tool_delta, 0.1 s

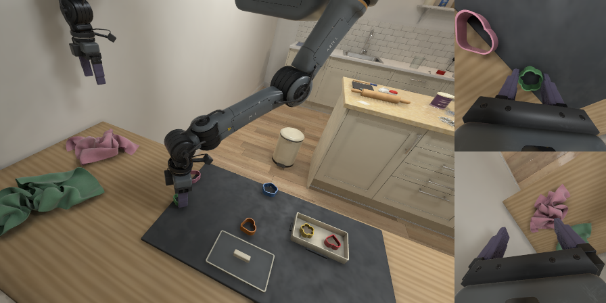R -469 308 795, 0 100 0, 76 0 -65, 94. L -87 543 451, 0 100 0, 34 0 -94, 46. Base. Camera 570, 7 60 80, 99 -12 0

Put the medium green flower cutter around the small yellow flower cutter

L500500494500500500490 B500500500
